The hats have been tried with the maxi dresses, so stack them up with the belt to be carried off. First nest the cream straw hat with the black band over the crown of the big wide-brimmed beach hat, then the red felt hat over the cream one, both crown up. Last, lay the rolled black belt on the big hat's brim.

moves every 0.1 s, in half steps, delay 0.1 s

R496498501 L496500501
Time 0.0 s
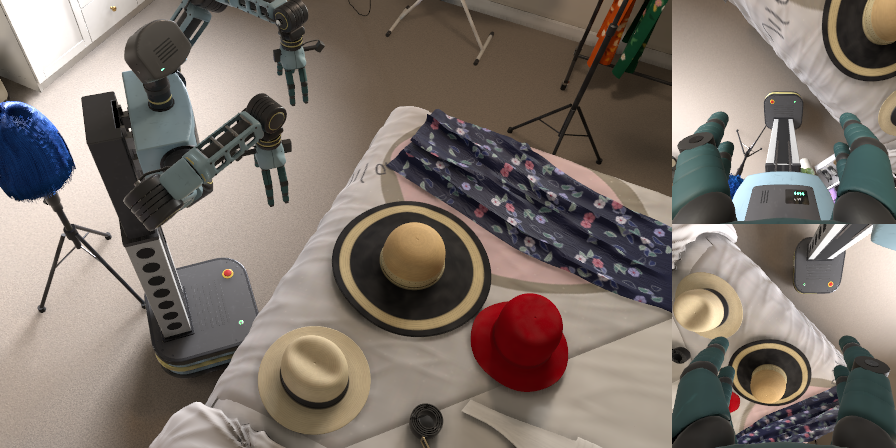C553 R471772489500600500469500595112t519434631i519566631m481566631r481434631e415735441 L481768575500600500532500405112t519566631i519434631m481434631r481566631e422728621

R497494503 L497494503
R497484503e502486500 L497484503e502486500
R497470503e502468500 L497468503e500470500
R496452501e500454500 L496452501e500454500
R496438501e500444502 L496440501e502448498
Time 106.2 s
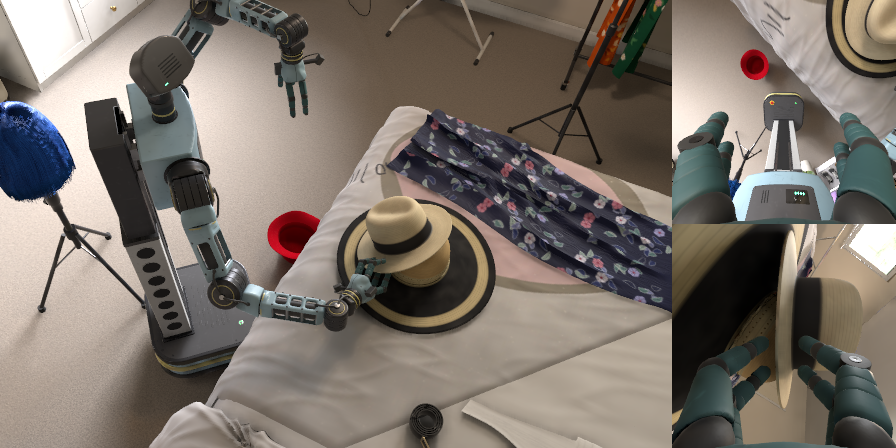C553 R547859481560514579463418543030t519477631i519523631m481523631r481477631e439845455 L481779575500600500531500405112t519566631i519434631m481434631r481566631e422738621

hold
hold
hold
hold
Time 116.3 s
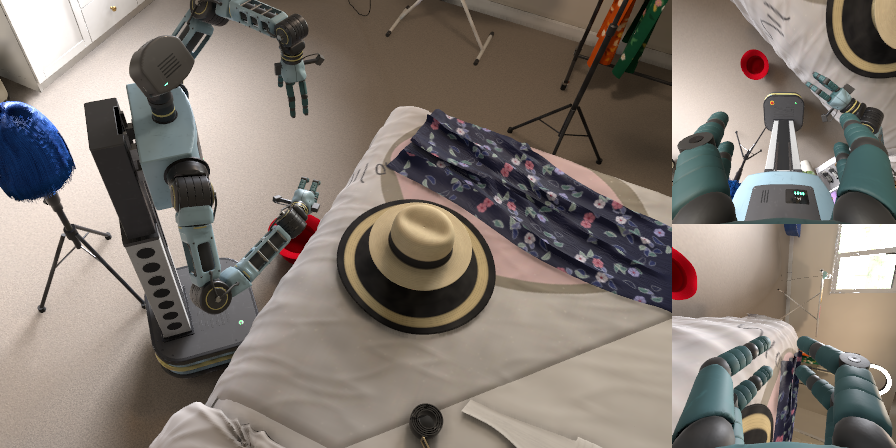C553 R495855555525535590510406534026t519479631i519521631m481521631r481479631e429844448 L481779575500600500531500405112t519566631i519434631m481434631r481566631e422739621

R465552627498490498500
R465554627498490500500
R465554627498490500500
R465556629496490501500
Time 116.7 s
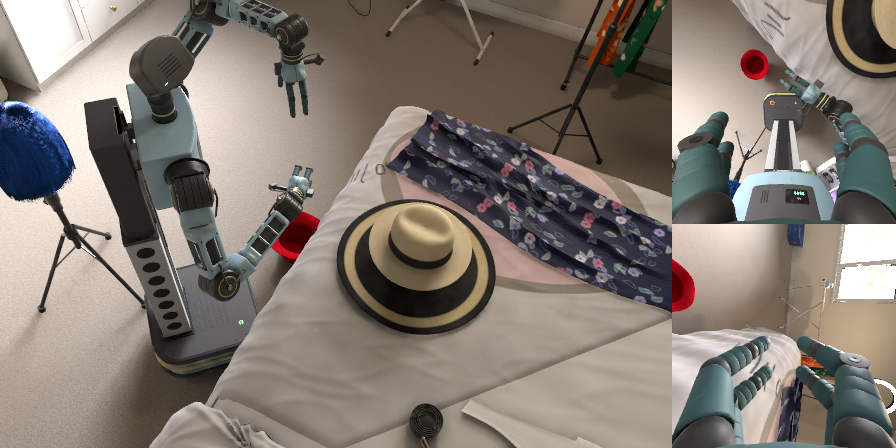C553 R489864576520536591508407535026t519479631i519521631m481521631r481479631e432853464 L481779575500600500531500405112t519566631i519434631m481434631r481566631e422739621

R465558627496490499500
R465562625496490499500e516516599
R463568619498490498500
R466578612
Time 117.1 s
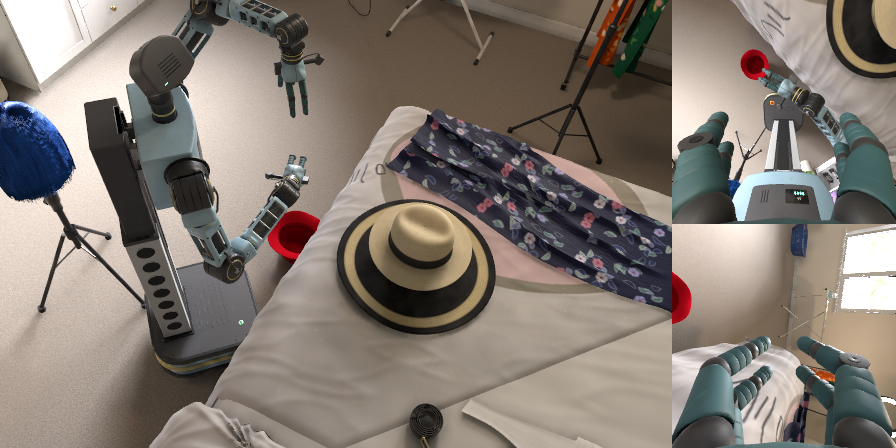C553 R483874598514537592506407536026t519479631i519521631m481521631r481479631e433858481 L481779575500600500531500405112t519566631i519434631m481434631r481566631e422739621

R464588604
R467596598
R465600590
R470592576
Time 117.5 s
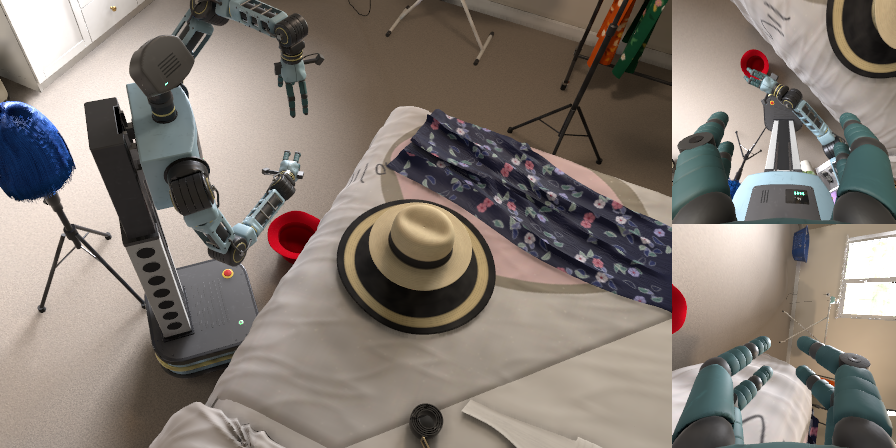C553 R478889615512537592506407536026t519479631i519521631m481521631r481479631e434858496 L481779575500600500531500405112t519566631i519434631m481434631r481566631e422739621

R477578561
R486550538e523484546
hold
hold
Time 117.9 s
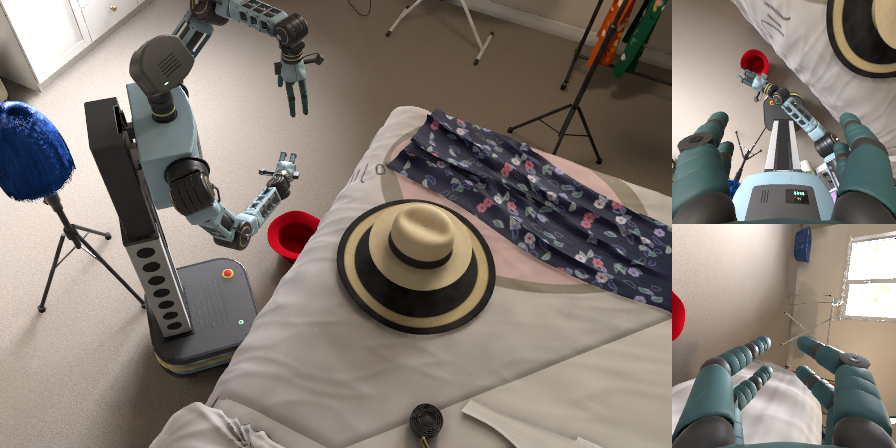C553 R474901625512537592505407537026t519479631i519521631m481521631r481479631e436856508 L481779575500600500531500405112t519566631i519434631m481434631r481566631e422739621

hold
R498500498
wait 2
R500500498
R499502496
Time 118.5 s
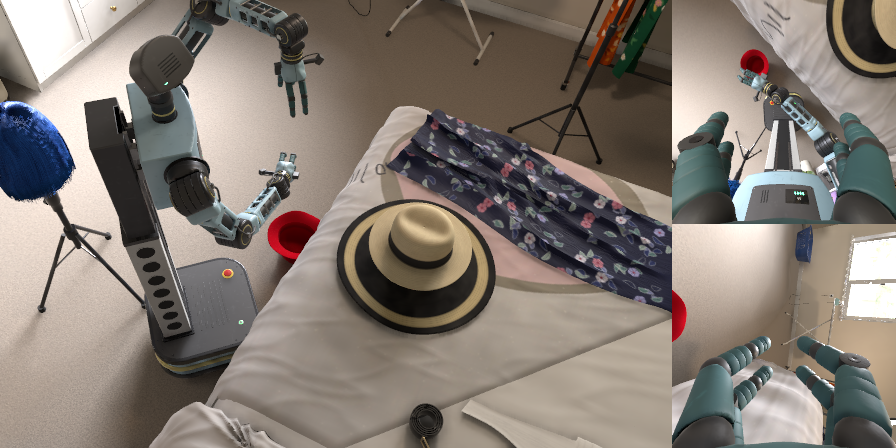C553 R474902625513537592505407537026t519479631i519521631m481521631r481479631e437855509 L481779575500600500531500405112t519566631i519434631m481434631r481566631e422739621

hold
hold
hold
L488496521
